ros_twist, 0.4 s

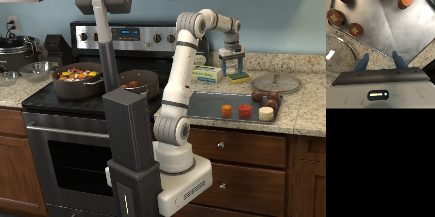R 605 115 138, -1 0 -100, -87 49 1, 69. Base. Camera -996 -1084 923, 62 66 -43, 69 -71 -10

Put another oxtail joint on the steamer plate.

twist: {linear: {x: 0.090, y: -0.203, z: -0.076}, angular: {x: 0.01, y: -0.01, z: 0.23}}
gripper: {position: 0.069}
cmd_vel: {linear: {x: 0.000, y: 0.000}, angular: {z: 0.000}}
